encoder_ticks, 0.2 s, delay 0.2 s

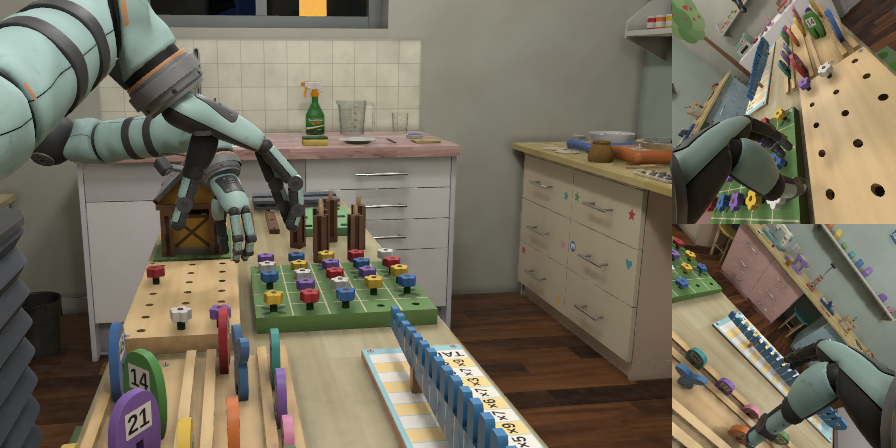R joints 43 54 -35 134 79 -121 106, 430 -183 198, 0 0 -100, 100 0 0, 81, tips 13 -10 103, 18 89 104, 3 90 105. L joints 17 48 -16 106 93 -80 -14, 428 249 55, 1 0 -100, -47 88 0, 36, tips 12 -15 105, 20 -63 105, 5 -64 105. Torso joints 265. Base. Camera 424 -813 334, 15 96 -22, 99 -15 0
2532,2658,1655,3575,2949,672,3256,81,13,-10,103,18,89,104,3,90,105,2238,2598,1860,3256,3111,1141,1889,36,12,-15,105,20,-63,105,5,-64,105,265,0,0,2048

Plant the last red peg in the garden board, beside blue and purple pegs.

2530,2656,1654,3572,2944,675,3252,81,13,-10,103,18,89,104,3,90,105,2014,2664,1949,3431,3112,1190,1856,36,12,-15,105,20,-64,105,6,-64,105,266,0,0,2048
